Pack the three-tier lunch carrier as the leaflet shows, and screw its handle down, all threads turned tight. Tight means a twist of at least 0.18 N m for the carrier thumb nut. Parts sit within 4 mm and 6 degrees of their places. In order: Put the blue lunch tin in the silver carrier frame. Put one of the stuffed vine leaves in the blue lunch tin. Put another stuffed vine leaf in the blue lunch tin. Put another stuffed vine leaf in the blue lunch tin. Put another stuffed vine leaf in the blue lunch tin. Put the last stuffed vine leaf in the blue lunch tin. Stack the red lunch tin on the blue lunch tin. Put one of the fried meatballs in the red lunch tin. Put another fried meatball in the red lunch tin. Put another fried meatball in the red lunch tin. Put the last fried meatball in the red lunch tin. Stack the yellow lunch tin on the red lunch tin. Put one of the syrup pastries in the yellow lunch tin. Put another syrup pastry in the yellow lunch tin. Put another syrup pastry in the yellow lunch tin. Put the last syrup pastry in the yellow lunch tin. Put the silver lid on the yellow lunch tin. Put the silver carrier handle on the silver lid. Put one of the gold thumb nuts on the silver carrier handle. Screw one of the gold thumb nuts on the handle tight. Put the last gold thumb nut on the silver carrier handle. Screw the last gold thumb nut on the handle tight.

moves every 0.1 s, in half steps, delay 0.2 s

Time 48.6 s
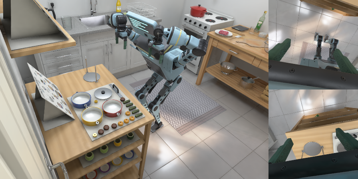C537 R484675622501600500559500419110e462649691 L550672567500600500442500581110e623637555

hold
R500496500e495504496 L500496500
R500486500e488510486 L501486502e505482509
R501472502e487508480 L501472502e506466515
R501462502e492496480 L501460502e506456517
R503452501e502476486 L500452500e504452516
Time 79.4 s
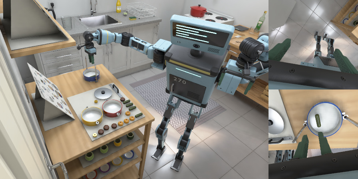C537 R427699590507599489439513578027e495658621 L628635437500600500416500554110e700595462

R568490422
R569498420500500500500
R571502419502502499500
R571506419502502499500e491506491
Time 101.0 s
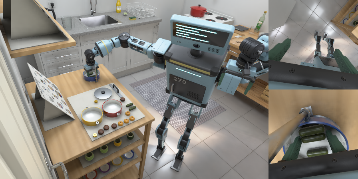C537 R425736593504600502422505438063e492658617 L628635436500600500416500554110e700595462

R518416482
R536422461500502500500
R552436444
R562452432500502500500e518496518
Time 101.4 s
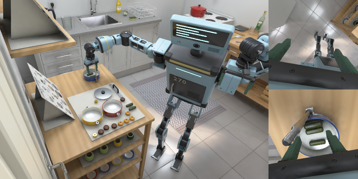C537 R427721591504600502422504438063e495655620 L628635437500600500416500554110e700595462

R568468427
R569480424497502499500
R570488421497502499500
R572492420
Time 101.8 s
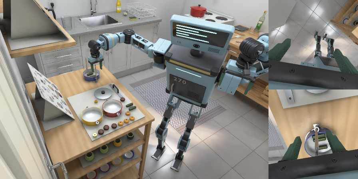C537 R440710577503600502421504439063e499653624 L628635436500600500416500553110e700595462

R573496420499502498500
R572500420497502499500e483514484
R572504422498502501500
R571506423498502501500
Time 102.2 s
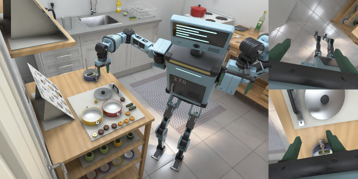C537 R456707560503600501420503440063e498652623 L628635437500600500416500554110e700595462

R571508423
R572510422499502498500
R571512423498502501500
R570516421498502501500
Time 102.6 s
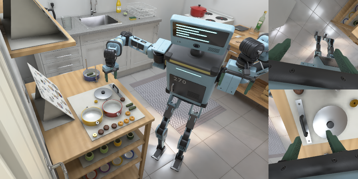C537 R472708543502600501419502441063e492655617 L628635437500600500416500554110e700595462

R571518423
R571520423500502500500
R569522424498502501500
R569524424497502499500
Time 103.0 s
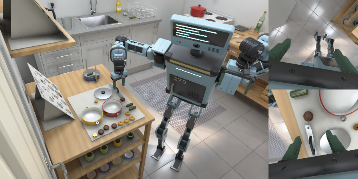C537 R488712526502600500419502442063e483661603 L628635437500600500416500554110e700595462

R568528427e476534405
R565534430498502501500e485532400
R553536441
R536536461
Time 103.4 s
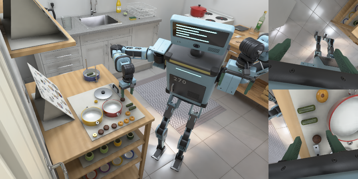C537 R504717510502600500418502443063e476670583 L628635437500600500416500554110e700595462

R519528481
R508512494
hold
hold
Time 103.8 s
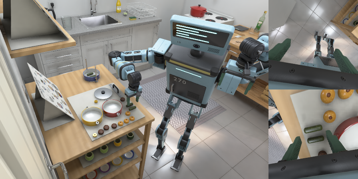C537 R512725501502600499417501444063e476675570 L628635436500600500416500554110e700595462

R497516499
R497532499
R500534500
R501528502
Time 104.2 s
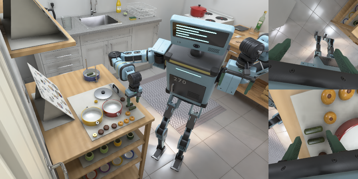C537 R512726500502600499417501444063e476676570 L628635437500600500416500554110e700595462

R501516502
hold
hold
R500514500
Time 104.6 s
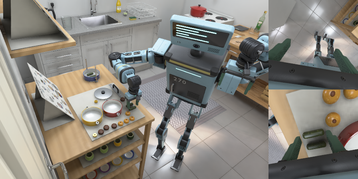C537 R512732500502600499417501444063e476678570 L628635437500600500416500554110e700595462

R500526500
R500528500
R500522500
R500514500
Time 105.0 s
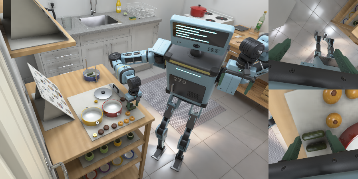C537 R512735500502600499417501444063e476679570 L628635437500600500416500554110e700595462

hold
hold
hold
R500500500501500502497
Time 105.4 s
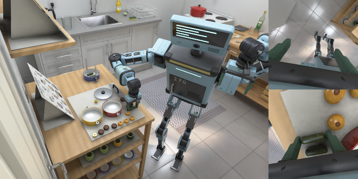C537 R512738500502600499417501444063e477681570 L628635437500600500416500554110e700595462

R500500500501500502496
hold
hold
hold
R500500500500500500497
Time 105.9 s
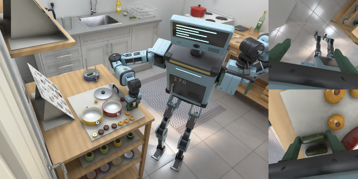C537 R512738500501600499417500444063e477681570 L628635436500600500416500554110e700595462

hold
hold
R500488500
R499470498499500498500
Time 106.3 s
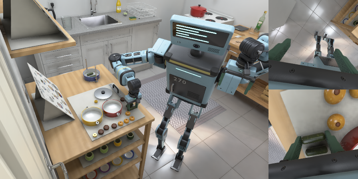C537 R512738500501600499417500444058e477681570 L628635437500600500416500554110e700595462

R490450507
R475432526
R458428546
R447436559500498500500
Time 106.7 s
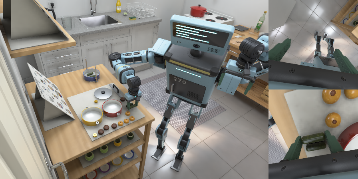C537 R511732501502600499417501444058e476678571 L628635436500600500416500554110e700595462

R442446566502498499500
R438450568501498497500
R436454569
R435456571502498499500
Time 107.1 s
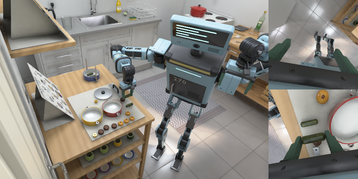C537 R500717513502600499418501443058e478668588 L628635437500600500416500554110e700595462

R435458571
R434458572
R434462572502498499500e536478556
R434464572e534486548
